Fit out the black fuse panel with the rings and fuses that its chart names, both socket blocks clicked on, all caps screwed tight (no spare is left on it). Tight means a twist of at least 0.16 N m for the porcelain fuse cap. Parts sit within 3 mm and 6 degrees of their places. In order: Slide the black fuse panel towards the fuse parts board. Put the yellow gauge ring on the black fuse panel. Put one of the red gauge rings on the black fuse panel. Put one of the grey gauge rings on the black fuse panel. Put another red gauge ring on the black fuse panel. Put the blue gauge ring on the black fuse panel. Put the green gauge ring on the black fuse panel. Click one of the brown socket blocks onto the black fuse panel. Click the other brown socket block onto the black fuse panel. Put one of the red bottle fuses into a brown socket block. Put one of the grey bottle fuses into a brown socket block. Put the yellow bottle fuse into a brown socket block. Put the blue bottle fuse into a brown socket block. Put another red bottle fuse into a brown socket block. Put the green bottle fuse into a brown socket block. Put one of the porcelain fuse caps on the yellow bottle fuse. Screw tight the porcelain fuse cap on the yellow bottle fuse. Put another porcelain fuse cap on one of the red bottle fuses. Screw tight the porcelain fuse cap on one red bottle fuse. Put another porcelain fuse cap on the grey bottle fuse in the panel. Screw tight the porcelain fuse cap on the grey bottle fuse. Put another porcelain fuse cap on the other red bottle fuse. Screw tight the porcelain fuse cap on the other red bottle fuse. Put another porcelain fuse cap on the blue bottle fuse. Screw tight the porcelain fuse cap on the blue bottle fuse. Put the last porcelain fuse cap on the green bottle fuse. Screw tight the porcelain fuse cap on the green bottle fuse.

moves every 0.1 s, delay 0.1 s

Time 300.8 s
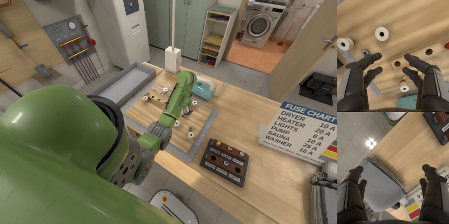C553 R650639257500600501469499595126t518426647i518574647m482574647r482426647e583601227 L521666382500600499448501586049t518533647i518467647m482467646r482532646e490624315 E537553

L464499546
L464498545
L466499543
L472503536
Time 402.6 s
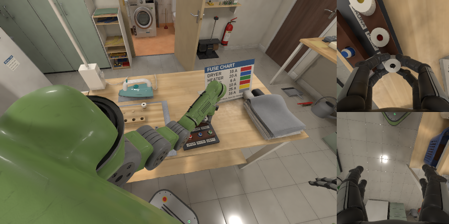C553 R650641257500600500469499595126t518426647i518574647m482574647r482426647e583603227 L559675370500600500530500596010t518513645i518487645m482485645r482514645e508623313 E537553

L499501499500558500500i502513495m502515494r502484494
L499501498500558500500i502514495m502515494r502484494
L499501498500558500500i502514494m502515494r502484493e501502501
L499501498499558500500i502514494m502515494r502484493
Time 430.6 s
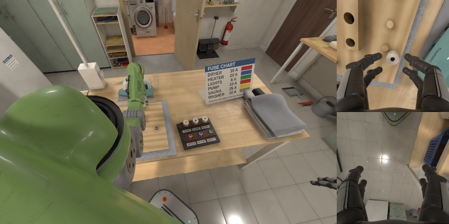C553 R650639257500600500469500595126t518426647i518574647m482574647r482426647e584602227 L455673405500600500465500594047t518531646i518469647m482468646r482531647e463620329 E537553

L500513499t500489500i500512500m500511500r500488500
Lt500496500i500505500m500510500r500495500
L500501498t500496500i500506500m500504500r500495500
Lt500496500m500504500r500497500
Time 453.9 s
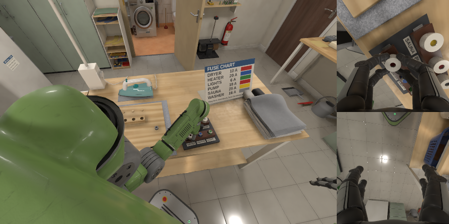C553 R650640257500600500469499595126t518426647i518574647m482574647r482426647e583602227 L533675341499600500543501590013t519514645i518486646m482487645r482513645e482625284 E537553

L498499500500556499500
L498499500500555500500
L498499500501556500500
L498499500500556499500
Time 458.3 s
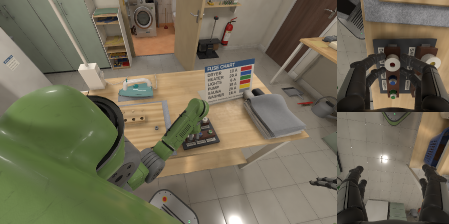C553 R650640257500600501469499595126t518426647i518574647m482574647r482426647e583602227 L533675341500600500471500596033t519525646i518476646m482476646r482525646e483629285 E537553

L499500499500476500500
hold
hold
hold
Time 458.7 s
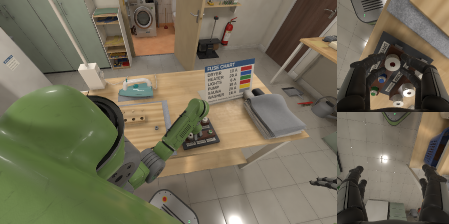C553 R650640257500600500469499595126t518426647i518574647m482574647r482426647e583602227 L533674341500600500435500576033t519525646i518476646m482476646r482525646e483630285 E537553

hold
hold
L499500500
L499501500
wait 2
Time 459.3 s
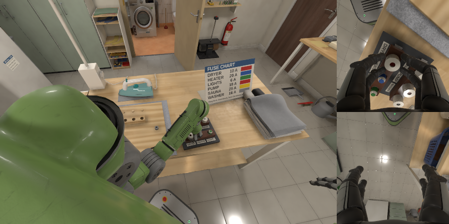C553 R650640257500600500469499595126t518426647i518574647m482574647r482426647e583602227 L533675341500600500435500576033t519525646i518476646m482476646r482525646e483630285 E537553

hold
Lt500495500i500505500m500505500r500495500
L499500499t500490500m500510500r500490500
Lt500494500i500505500m500504500r500494500
Lt500496500i500505500m500504500r500495500
Lt500498500i500505500m500503500r500497500
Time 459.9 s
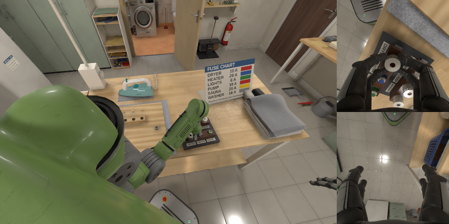C553 R650640257500600500469499595126t518426647i518574647m482574647r482426647e583602227 L533675341500600500435500576020t519517646i518480646m482482646r482518646e483630285 E537553

Lt500497499i500505498m500505498r500495498
Lt500490496i500514494m500515494r500486494
L498499500500504500500t500484493i500522490m500523490r500478490
L499499500500521500500t500484493i500521490m500523489r500478490
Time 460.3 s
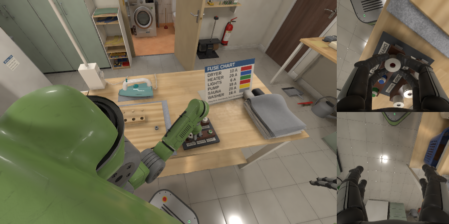C553 R650640257500600500469499595126t518426647i518574647m482574647r482426647e583602227 L533675341500600500436500577012t519514646i518486645m482485646r482514645e483630285 E537553

L499499500500540500500
L498498499500551500500t499488494i500519491m500520490r500481491
L498498499500553500500t499489495i500517492m500519492r500482492
L498499500500553499500t499490495m500518492r500483492
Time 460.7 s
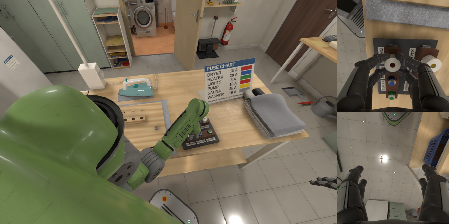C553 R650640257500600500469499595126t518426647i518574647m482574647r482426647e583602227 L533675341499600500486500599010t519512645i518486645m482486645r482513645e482628285 E537553

L498498500500554499500i500516493r500483493
L498498499501554500500t499490496m500517493r500484493
L498499500501553500500
L498499500500553500500
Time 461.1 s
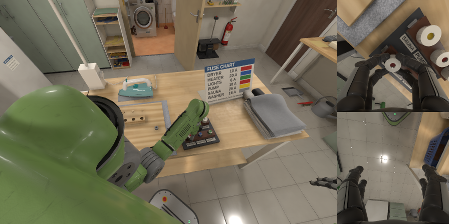C553 R650640257500600500469499595126t518426647i518574647m482574647r482426647e583602227 L533675341499600500558500581011t519513645i518486645m482486645r482513645e482625284 E537553

L498498500500553500500i500515494
L498498500500554500500i500514494m500516493
L498499500500554499500
L498499500500553499500t499491496m500515494r500485493
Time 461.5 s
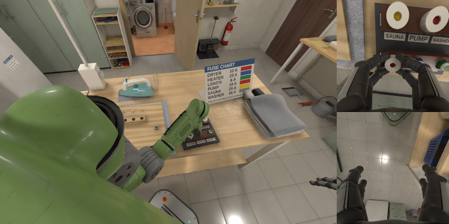C553 R650640257500600500469499595126t518426647i518574647m482574647r482426647e583602227 L533676341499600500598501519011t519513645i518486645m482486645r482514645e482622284 E537553

L498498500500552500500
L498498500500544500500i500514494m500512494
L499498500500533500500m500510495
Re501501501 L499498500500519499500t498493497m500507497r500485494e500493500
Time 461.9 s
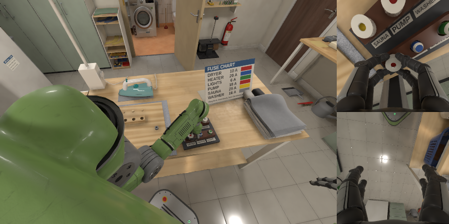C553 R650640257500600500469499595126t518426647i518574647m482574647r482426647e583602227 L533676341500600500590500456010t521511645i518485645m482491644r482513645e481619284 E537553

Li500513495m500508496r500488495
Lt496497498i500512495m500506497r500490496
Lt496498499i500510496m500504498r500491497
Lt497499499i500509497m500502498r500492497
Lt497503500i500503499m500496500r500499499
L500497501t497513502i500492501m500485502r500510501
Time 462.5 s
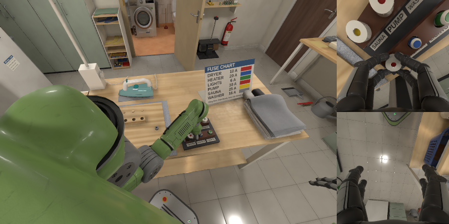C553 R650640257500600500469500595126t518426647i518574647m482574647r482426647e583603227 L533676341500600499585500447010t522510644i518485645m482492644r482513645e481618284 E537553

Lt497521502i500484501m500477502r500518501
L500497500t498521502i500483501m500476503r500519502
Lt499512501i500489501m500485501r500512501
Lt499504500i500496500m500494500r500505500
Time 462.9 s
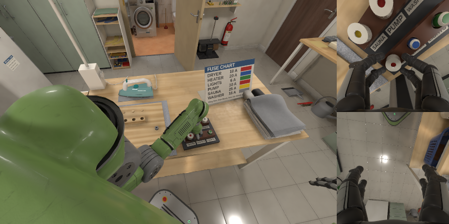C553 R650640257500600500469499595126t518426647i518574647m482574647r482426647e583603227 L533676341500600500584500446042t519529646i518472647m482473646r482528646e481618284 E537553

Lt499500500m500499500r500501500
L498498499
L498488500
L496478502500499500500
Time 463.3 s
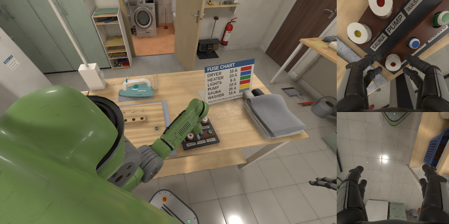C553 R650640257500600500469499595126t518426647i518574647m482574647r482426647e583603227 L533675341500600500584500446049t518533647i518468647m482467647r482533647e481618284 E537553

L483475510500492500500e498496502
L467479518500484500500
L455488523500478501500
L450495524500476501500
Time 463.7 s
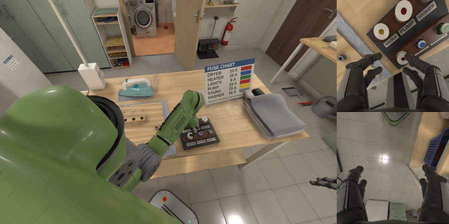C553 R650640257500600500469499595126t518426647i518574647m482574647r482426647e583603227 L524665346501600500591499458049t518533647i518468647m482467647r482533647e480615284 E537553

Re501499501 L447500523500475501500e490508503
L446500522500475500500
L446500521500474501500
L446499520500473501500
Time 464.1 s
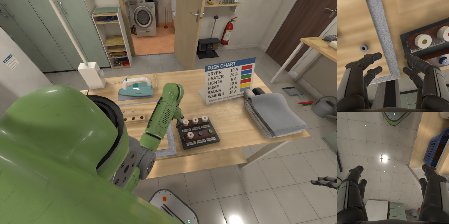C553 R650638257500600501469499595126t518426647i518574647m482574647r482426647e584601227 L503664355501600500600499492049t518533647i518468647m482467647r482533647e476616284 E537553

L446500518500473501500
L445500516500472501500
L445500516500472501500
L445500516500472501500
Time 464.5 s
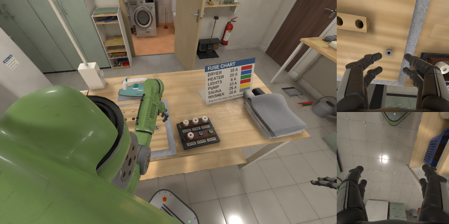C553 R650638257500600501469499595126t518426647i518574647m482574647r482426647e584601227 L481664362501600500595500531049t518533647i518468647m482467647r482533647e472617287 E537553

L445500516500472501500
L446500517500471501500
L446500518501471501500
L446500519501471501500
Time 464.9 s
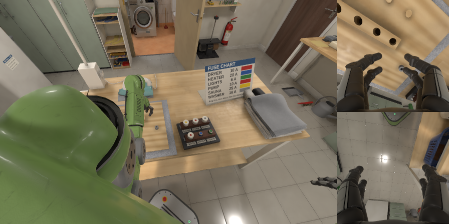C553 R650638257500600501469499595126t518426647i518574647m482574647r482426647e584601227 L459664369501600499575500566049t518533647i518468647m482467647r482533647e467617293 E537553

L446499519500472501500e483494524
L447499519500472501500
L447499519500472501500
L447500520501473501500
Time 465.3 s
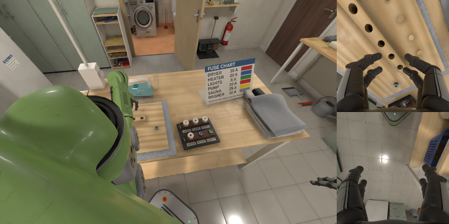C553 R650639257500600501469499595126t518426647i518574647m482574647r482426647e584602227 L438664377501600499543501590049t518533647i518468647m482467647r482533647e460616303 E537553

L447499520501473501500
L447499520501474501500
L447499520501474501500
L447500520501475501500
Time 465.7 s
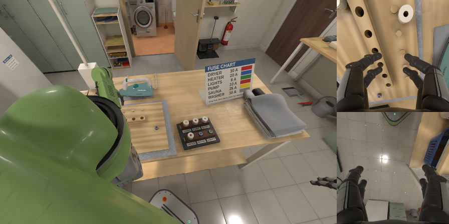C553 R650639257500600500469499595126t518426647i518574647m482574647r482426647e584602227 L419664384501600499511501599049t518533647i518468647m482467647r482533647e449613314 E537553

L448503520501476501500
L452507518501478501500
L465514513501481501500
L479519508501486501500
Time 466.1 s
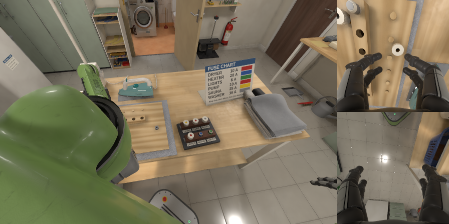C553 R650639257500600500469500595126t518426647i518574647m482574647r482426647e584602226 L396667392501600499474502597049t518533647i518468647m482467647r482533647e436605326 E537553

L492515503501492501500
hold
hold
hold
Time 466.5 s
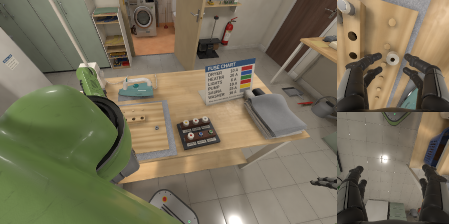C553 R650639257500600500469500595126t518426647i518574647m482574647r482426647e584602226 L392672393501600499464501593049t518533647i518468647m482467647r482533647e433603329 E537553

hold
hold
hold
L501499499
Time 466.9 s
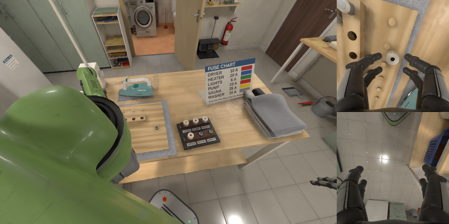C553 R650639257500600500469500595126t518426647i518574647m482574647r482426647e584602227 L392672394500600499465501594049t518533647i518468647m482467647r482533647e433604329 E537553

hold
hold
hold
L501510498t500497500i500503500m500503500r500497500
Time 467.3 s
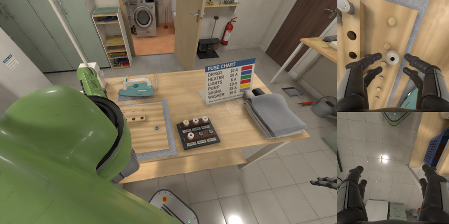C553 R650639257500600500469500595126t518426647i518574647m482574647r482426647e584602227 L392672394500600499465501594049t518533647i518468647m482467647r482533647e433604329 E537553

L501520498t500492500i500508500m500508500r500491500
L501520498t500488500i500512500m500512500r500488500
L500512499t500488500i500512500m500512500r500488500
L500505498501500501500m500509500r500492500
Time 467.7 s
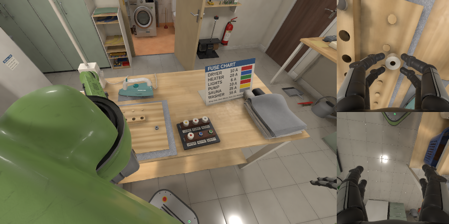C553 R650639257500600500469500595126t518426647i518574647m482574647r482426647e584602227 L393679394500600499465501594030t518523647i518476647m482476647r482524647e433605329 E537553

Lt500496499i500507498m500507498r500493498
Lt500498500i500502500m500502500r500498500
Li500502499m500503499r500497499
L500499499t500493498i500509497m500510497r500491497
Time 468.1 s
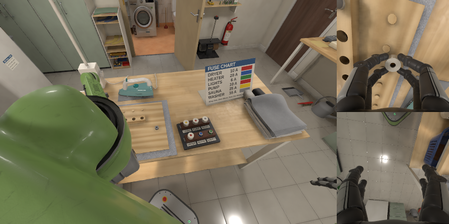C553 R650639257500600500469500595126t518426647i518574647m482574647r482426647e584602227 L393680394500600500465500594018t518517646i518483646m482483646r482517646e433606328 E537553

L500497499t500488495i500517493m500517493r500483493
L501487499500498500500t500487495i500518493m500518493r500482493
L504476497500496500500t500488495i500516494r500484493
L514465494500490500500i500515494
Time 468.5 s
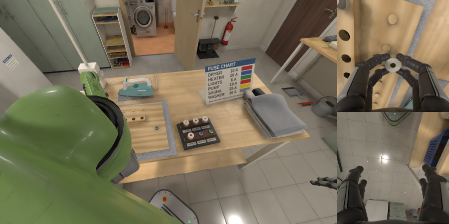C553 R650639257500600500469500595126t518426647i518574647m482574647r482426647e584602226 L393677393499600500463500593012t519514646i518486645m482486645r482514645e433606328 E537553

L527461489500484500500
L540466486500480500500
L549478483499478499500
L553489481499477499500
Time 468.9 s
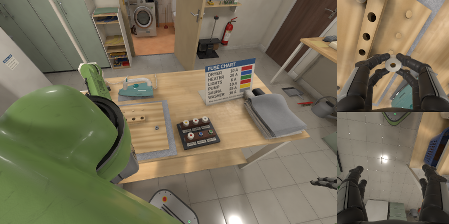C553 R650639257500600500469500595126t518426647i518574647m482574647r482426647e584602227 L405663390499600501443499582012t519514646i518487645m482486645r482514645e440610323 E537553

L554495481499477499500
L555498481499477499500
L554499481499476499500
L555500481499475499500
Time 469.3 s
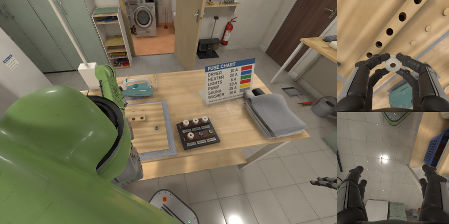C553 R650639257500600500469500595126t518426647i518574647m482574647r482426647e584602227 L427661383499600501420498560012t519514646i518487645m482486645r482514645e452617313 E537553

L555500481499475499500
Re501501500 L555500481499475499500e522504479
L555500481499474498500
L555500481499474499500
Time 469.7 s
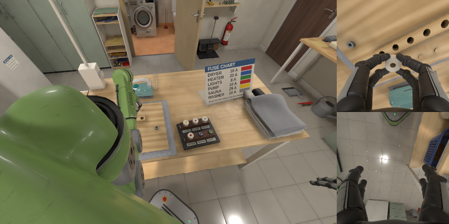C553 R650640257500600500469500595126t518426647i518574647m482574647r482426647e584603227 L449662376499600501404499528012t519514646i518487645m482486645r482514645e462623304 E537553

L555501481499474499500
L554500481499474499500
L554501481499474499500
L554501481499474499500
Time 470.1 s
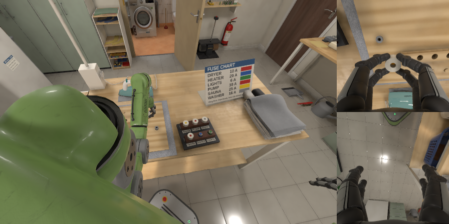C553 R650640257500600500469500595126t518426647i518574647m482574647r482426647e584603227 L471662369499600500400499491012t519514646i518487645m482486645r482514645e469626297 E537553

L554500481500474499500
L554500481500474499500
L555500481499474499500
L555500481499475499500
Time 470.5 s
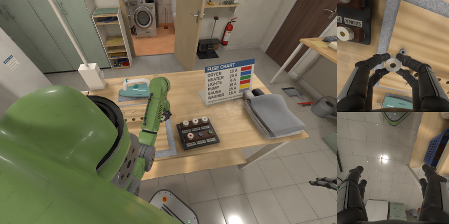C553 R650640257500600500469500595126t518426647i518574647m482574647r482426647e583603227 L493662362499600501410499456012t519514646i518486645m482486645r482514645e475628292 E537553

L554500482500475499500
L554500482500476499500
L554500481500476499500
L553500481500477499500
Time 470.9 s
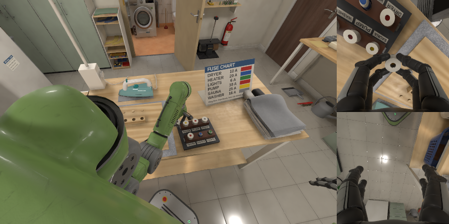C553 R650640257500600500469500595126t518426647i518574647m482574647r482426647e583603227 L516662355499600500431500428012t519514646i518487645m482486645r482514645e480627292 E537553

L554501481500477499500
L554502481499478499500
L552504482499479499500
L542508485500483499500
